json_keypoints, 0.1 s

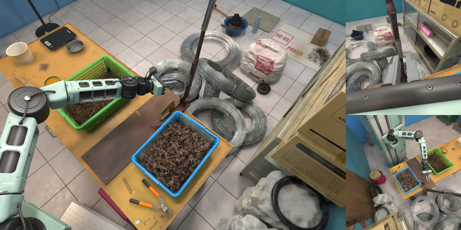R 990 -235 254, 75 -54 -38, -51 -84 18, 12. Camera 432 -508 996, 46 23 -86, 43 -90 -1
{"arm": {"points": [900.0, -170.2, 299.5, 998.6, -221.6, 251.5, 982.0, -248.7, 257.3]}}

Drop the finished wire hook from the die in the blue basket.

{"arm": {"points": [864.9, -153.3, 263.9, 959.4, -206.5, 210.0, 942.3, -233.3, 216.3]}}
